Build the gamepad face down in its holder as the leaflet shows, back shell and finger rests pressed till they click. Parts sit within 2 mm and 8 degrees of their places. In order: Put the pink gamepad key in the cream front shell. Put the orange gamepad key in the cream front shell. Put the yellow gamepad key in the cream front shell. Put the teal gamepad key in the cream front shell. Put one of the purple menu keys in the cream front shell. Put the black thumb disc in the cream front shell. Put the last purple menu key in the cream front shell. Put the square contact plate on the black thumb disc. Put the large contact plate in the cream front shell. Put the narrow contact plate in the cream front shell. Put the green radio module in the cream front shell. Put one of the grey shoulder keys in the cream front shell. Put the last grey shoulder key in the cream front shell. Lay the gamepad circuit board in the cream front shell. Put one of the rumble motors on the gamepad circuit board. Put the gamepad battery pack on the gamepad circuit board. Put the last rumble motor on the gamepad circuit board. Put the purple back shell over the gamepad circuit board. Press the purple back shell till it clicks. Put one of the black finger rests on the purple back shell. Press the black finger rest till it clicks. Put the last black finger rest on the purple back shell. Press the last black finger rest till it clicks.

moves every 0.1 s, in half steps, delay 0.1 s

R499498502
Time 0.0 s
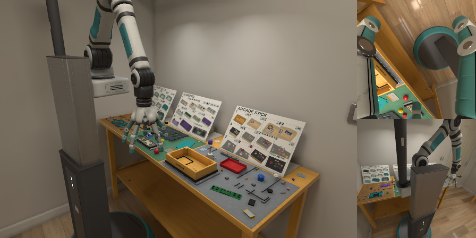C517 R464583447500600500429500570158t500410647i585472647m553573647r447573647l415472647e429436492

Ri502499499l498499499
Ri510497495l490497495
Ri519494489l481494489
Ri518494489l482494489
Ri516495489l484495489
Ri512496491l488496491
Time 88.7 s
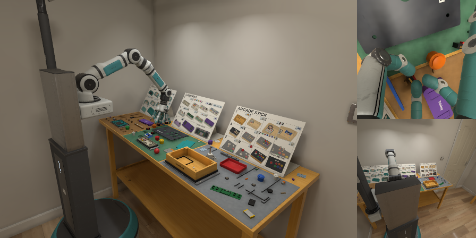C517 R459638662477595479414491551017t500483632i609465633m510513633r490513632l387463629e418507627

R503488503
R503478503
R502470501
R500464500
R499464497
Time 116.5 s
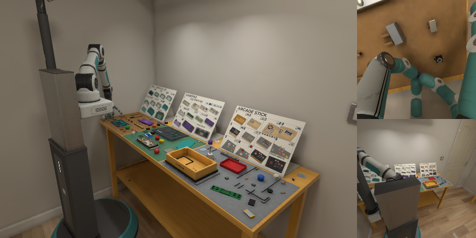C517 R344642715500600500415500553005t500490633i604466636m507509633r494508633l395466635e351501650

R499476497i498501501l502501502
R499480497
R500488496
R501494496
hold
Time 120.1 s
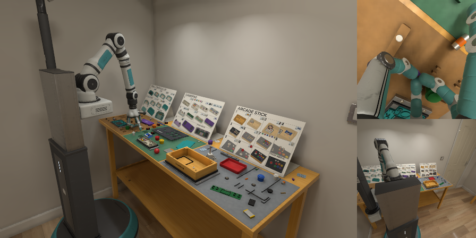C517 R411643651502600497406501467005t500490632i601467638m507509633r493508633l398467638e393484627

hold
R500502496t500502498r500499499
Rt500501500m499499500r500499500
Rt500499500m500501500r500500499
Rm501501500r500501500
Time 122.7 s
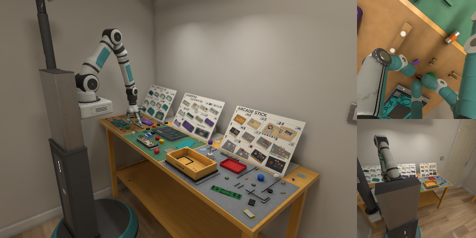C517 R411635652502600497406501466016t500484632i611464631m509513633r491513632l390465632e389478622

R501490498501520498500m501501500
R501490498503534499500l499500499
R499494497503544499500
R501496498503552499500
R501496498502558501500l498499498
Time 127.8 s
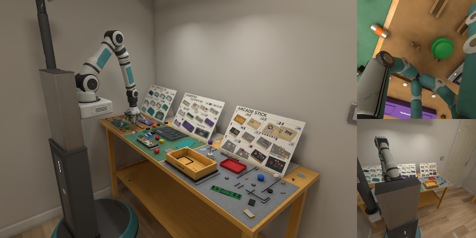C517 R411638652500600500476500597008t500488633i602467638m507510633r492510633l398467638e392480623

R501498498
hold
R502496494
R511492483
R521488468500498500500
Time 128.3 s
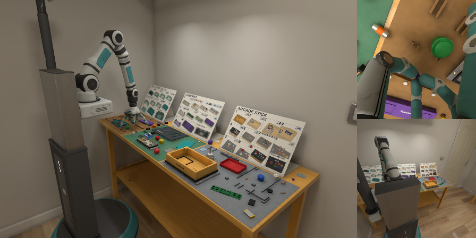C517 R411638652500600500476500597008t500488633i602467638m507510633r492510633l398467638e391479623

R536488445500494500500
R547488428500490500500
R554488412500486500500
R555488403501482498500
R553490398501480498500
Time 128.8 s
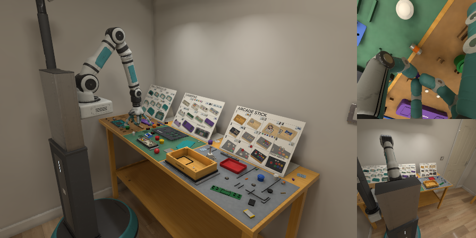C517 R421635636500600500469500595008t500488633i602467638m507510633r492510633l398467638e398476613

R550492395500480500500
R546494393498480499500
R540496391498478499500
R537498390498478499500
R535500389498480499500
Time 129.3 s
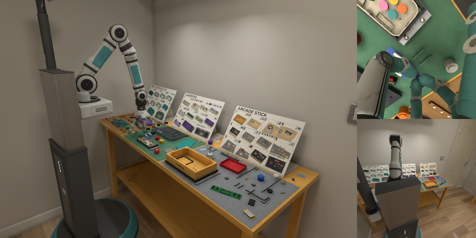C517 R433633611500600501453499588008t500488633i602467638m507510633r492510633l398467638e406474595

R528504395498484499500
R522508405498486499500
R517512423499490497500
R512516442499494497500m498499499
R506522468
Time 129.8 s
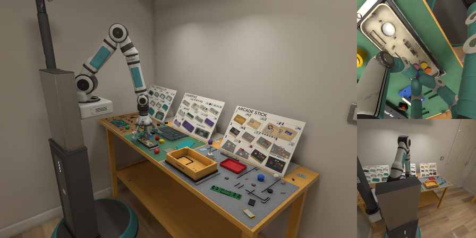C517 R441635584500600501440499580008t500488633i602467638m507510633r492510633l398467638e412475579

R501524487
R499516497
R500504500500500500500
hold
hold
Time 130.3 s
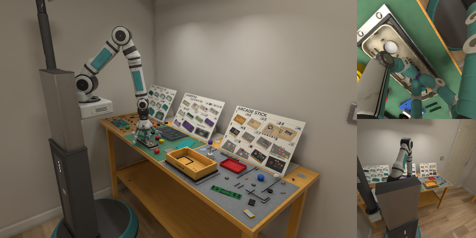C517 R442640578500600500438500579008t500488633i602467638m507510633r492510633l398467638e416478576

R498500499
hold
R498502499
R498506499
R498508499
R498506499
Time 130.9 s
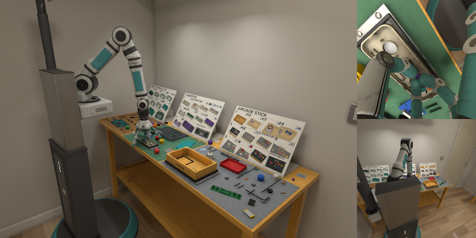C517 R442640578500600500438500579008t500488633i602467638m507510633r492510633l398467638e417479576

R500502500
hold
R498500499
hold
R498500499
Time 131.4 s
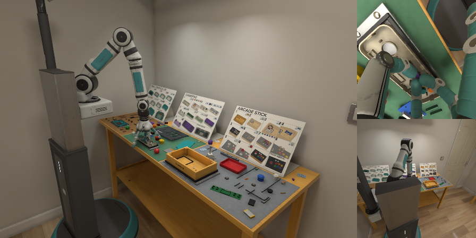C517 R442641578500600500438500579008t500488633i602467638m507510633r492510633l398467638e418480577

hold
R500500500
R498502499
hold
hold
hold
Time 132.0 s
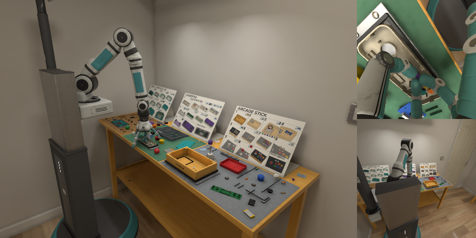C517 R442642578500600500438500579008t500488633i602467638m507510633r492510633l398467638e419480577

hold
hold
R497500501
hold
hold
R498498499
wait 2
R498500499
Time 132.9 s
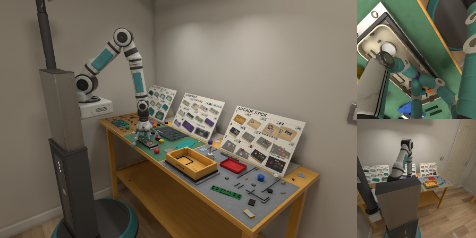C517 R442642578500600500438500579008t500488633i602467638m507510633r492510633l398467638e419480577

Rt500502499m499499499r501499499
Rt500501500m499500500
Rt500499500m500501500r500501500
Rm501501500
Rt500498500r499501500
Rt500497500i503499498m502503500r498503500l497499498
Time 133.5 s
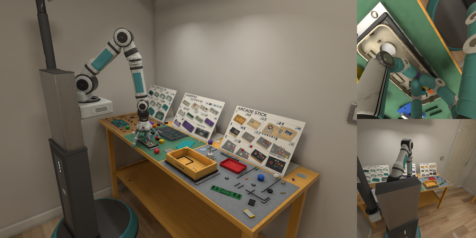C517 R442642578500600500438500579009t500488633i602467638m507510633r492510633l398467638e419480577

hold
hold
hold
R498496499
R498492499
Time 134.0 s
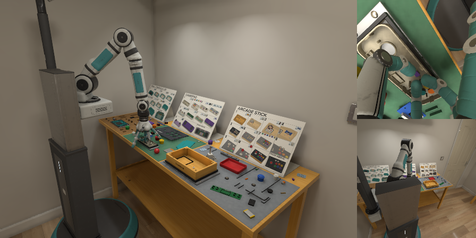C517 R442642578500600500438500579015t500485633i605466636m509513633r490513633l395466636e419480577

R498486499i503499498r500499500l497499498
R500480500i504498496l495498496
R500476500i506498495m500499500r501499500l494498495
R498476499i505498495l495498496
R499476497
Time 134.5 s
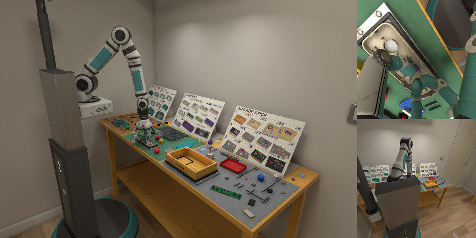C517 R442638578500600500438500579015t500485633i608465633m509513633r490513633l391465633e415477577

R498480499i501500499l498499498
R498488499i504499496l498499498
Ri504499496
hold
R500498500i504499496l499500499
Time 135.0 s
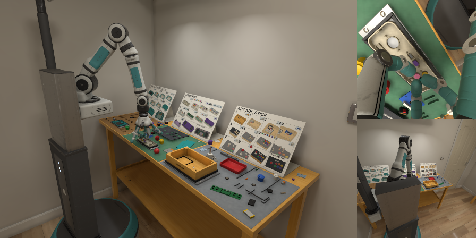C517 R442634578500600500438500579014t500485633i609464632m509512633r491512633l388463630e412475576

R500496500t500499500i504499496m501501500r499501500
R495488502497496503500t500498500m501502500r499502500
R489478506495492507500
R485478511493486512500
R482484514489480517500
R482490514488476521500
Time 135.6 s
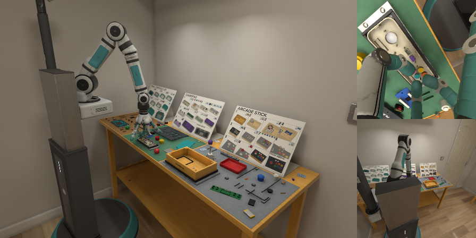C517 R440631579495600497434499575018t500483633i610465632m510514633r490514633l389464631e409473578

R482494512488476521500
R485496511490478520500
R485498511491482518500
R486502509495486513500
R489506506496492509500
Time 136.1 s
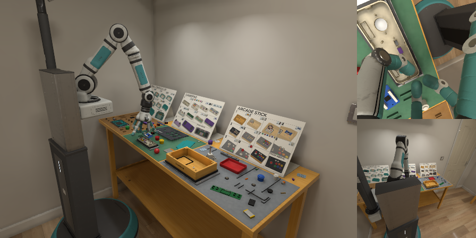C517 R435629583479596483420493560018t500483633i610465632m510514633r490514633l389464631e411475585

R493504502498496506500
hold
R498498499
hold
R498500499
R500510500
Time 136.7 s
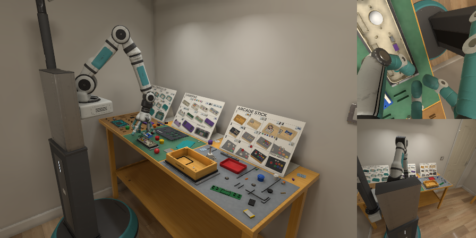C517 R434630584476595481418490557019t500483633i610465632m510514633r490514633l389464631e412476587

R500522500
R501528498
R501528498
R498522499
R498516499
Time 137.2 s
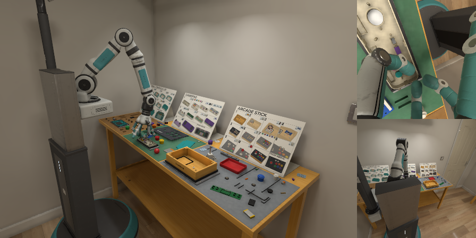C517 R434636584475595481418490557019t500483633i610465632m510514633r490514633l389464631e417480588

R498510499
R499504497
R505500491
R511500483
R512500479
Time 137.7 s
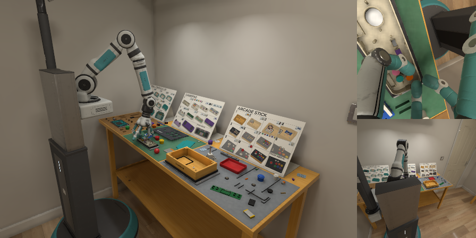C517 R435639583476595481418490557019t500483633i610465632m510514633r490514633l389464631e419482588

R512500479l498499498
R512498481
R511498483l497499497
R507498488l499499498
Rl500500499
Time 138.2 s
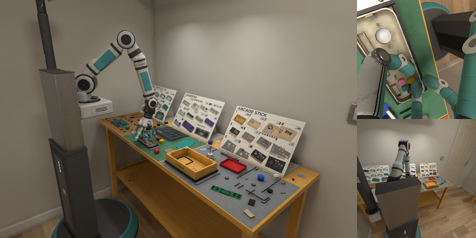C517 R438639578476595481418490557018t500483633i610465632m510514633r490514633l387463629e420483585

R497494501l499500499
R496488505
R496480505l496499496
R495472502l497499497
R496466500
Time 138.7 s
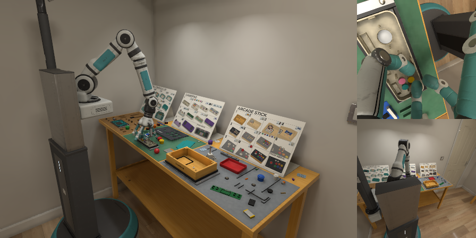C517 R438636579476595481418490557018t500483633i610465632m510514633r490514633l389464631e419481584

R496464499
R499476497
hold
hold
hold
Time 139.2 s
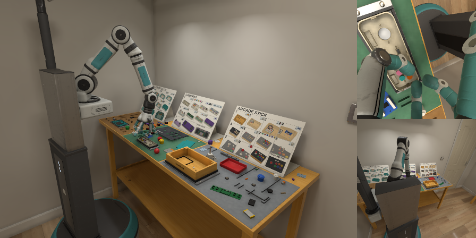C517 R438630579476595481418491557018t500483633i610465632m510514633r490514633l388464630e414477584

hold
R498476499t500499500m501501500r499501500
R498452499t500496500m502503500r498503500
R498446499
R498454499
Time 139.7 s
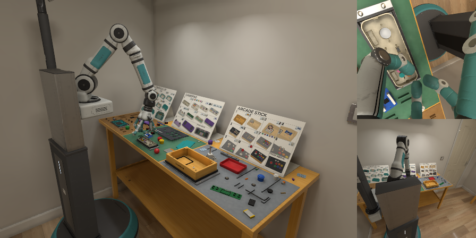C517 R438625579476595481418491557021t500482633i610465632m511515633r489515633l388464630e410474583

R498472499r499501500
hold
R501498498
hold
hold
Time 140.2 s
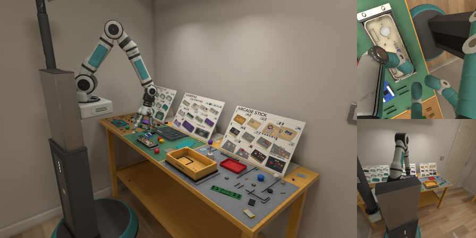C517 R438619579476595481418490557026t500479633i610465632m512517633r488517633l388464630e405470582

B499497500
B499492500
B499487500
B498482500
B497477500
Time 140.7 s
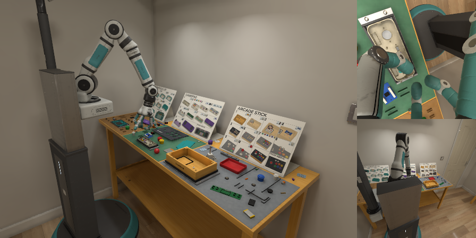C517 R440619576476595481418491557026t500479633i610465632m512517633r488517633l388464630e407470580

B496472500
B496467500
B495463501
B495459501
B494454500
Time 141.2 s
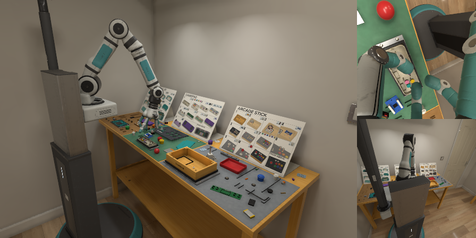C517 R450619564476595481418491557026t500479633i610465632m512517633r488517633l388464630e417470567

B494451500
B494448500
B493445500
B492441500
B492439501
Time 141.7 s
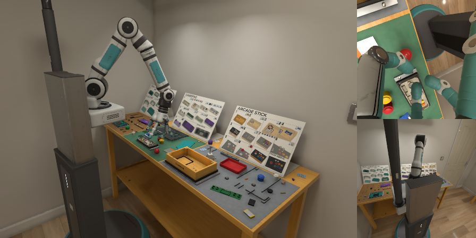C517 R467619542476595481418491557026t500479633i610465632m512517633r488517633l388464630e434470545

B492438501
B492436500
B492435500
B492434501
B492434501
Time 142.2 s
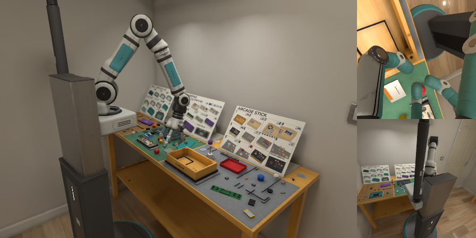C517 R489619515476595481418490557026t500479633i610465632m512517633r488517633l388464630e455470518

B492434500
B492435500
B492436500
B492438501
B492440501
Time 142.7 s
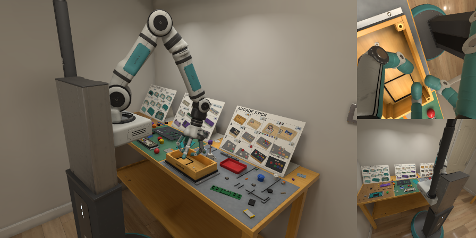C517 R511619487476595481418490556026t500479633i610465632m512517633r488517633l388464630e478470490

B493442500
B493444500
B493447500
B494451500
B494454500
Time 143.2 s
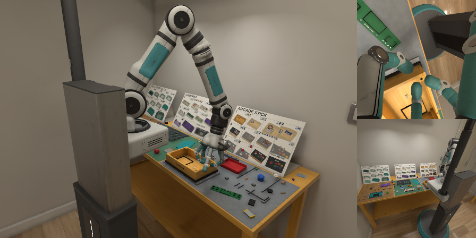C517 R531619462476595481418490556026t500479633i610465632m512517633r488517633l388464630e497470465

B495458501
B495463501
B496467500
B496472500
B497477500
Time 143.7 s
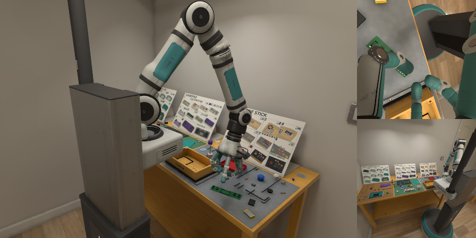C517 R545619444476595481418490556026t500479633i610465632m512517633r488517633l388464630e511470448

B498482500
B499487500
B499492500
hold
hold
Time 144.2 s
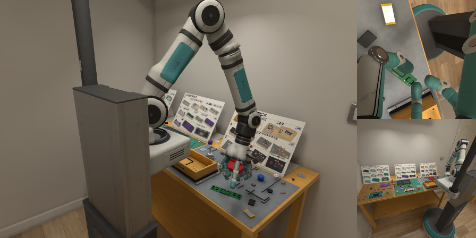C517 R551619437476595481418490556026t500479633i610465632m512517633r488517633l388464630e517470441

hold
hold
hold
R501498498500502500500
R506496500499510497500
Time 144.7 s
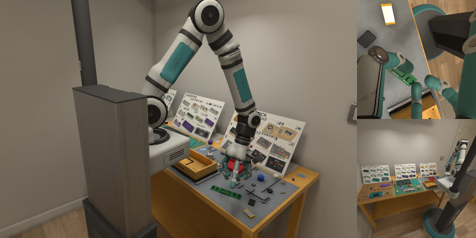C517 R550619437476595481418490556026t500479633i610465632m512517633r488517633l388464630e517470441

R512494503496520494500
R519496506493534491500
R523498507491546490500
R527498509490554487500
R527498507488558487500
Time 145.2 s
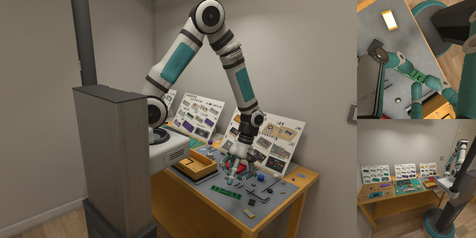C517 R554618439477596482430497572026t500479633i610465632m512517633r488517633l388464630e518471441

R526500506488562487500
R523500507491562486500
R523500507491562486500
R521500506490562487500
R520502504490562487500
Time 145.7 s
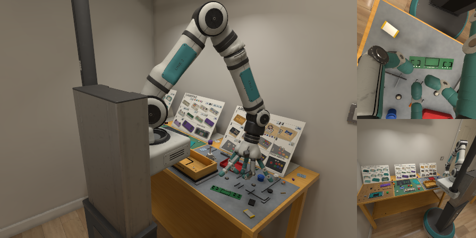C517 R562618441480597485486513598026t500479633i610465632m512517633r488517633l388464630e520472441

R520502504490564487500
R519500506492564488500
R519500506492562488500
R517502505492562488500
R517502505491564490500
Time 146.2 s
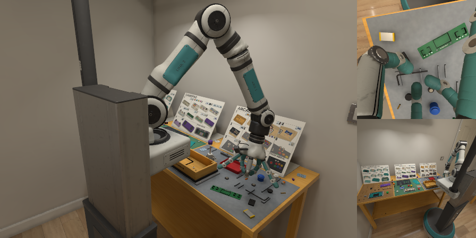C517 R568619443482597487540519589026t500479633i610465632m512517633r488517633l388464630e523474441

R517500505493564491500
R517502505494564489500
R517502505494564489500
R517502505493562491500
R518502503493562491500
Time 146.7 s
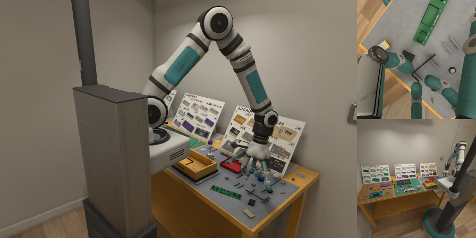C517 R574620445485598490589518543026t500479633i610465632m512517633r488517633l388464630e525475441

R516502504495564491500
R516502504495564491500
R517502505495564491500
R517504505497564492500
R517504505497564492500
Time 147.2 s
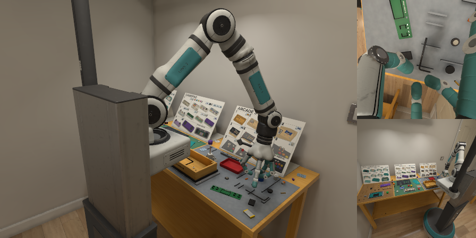C517 R579621446488599493598511484026t500479633i610465632m512517633r488517633l388464630e527477441

R518504503496564494500
R517504505496564494500
R517504505496564494500
R519504506496564494500
R520504504498564495500
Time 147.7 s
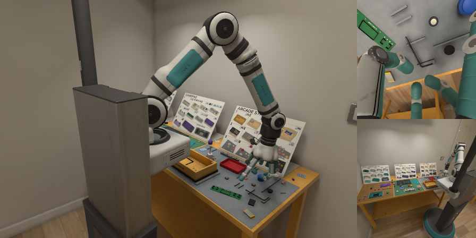C517 R584623448490599496575505434026t500479633i610465632m512517633r488517633l388464630e529479441

R519506506498564495500
R519508506498564495500
R521508506498564495500
R524510505500566496500
R523512507500564496500
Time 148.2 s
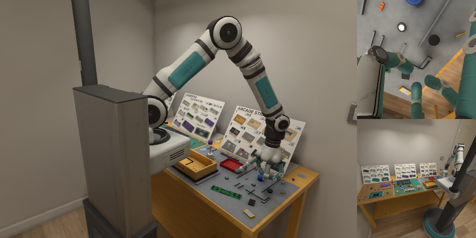C517 R591625450493600499518500402026t500479633i610465632m512517633r488517633l388464630e532482441

R525516508499562497500
R527518509499558497500
R525524508501550498500
R521526506501540498500
R514528503501528498500
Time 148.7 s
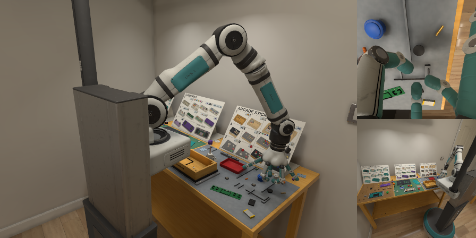C517 R598630452495600502463500407026t500479633i610465632m512517633r488517633l388464630e538488442

R506526502501514498500
R500514500501506498500
R500502500
R498498499
hold
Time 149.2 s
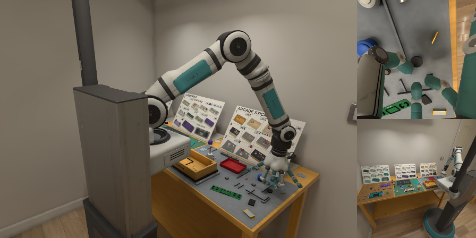C517 R600636453496600503450500414026t500479633i610465632m512517633r488517633l388464630e541492442

hold
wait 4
R497508501
R497520501
R498528499498500499500
R498528499
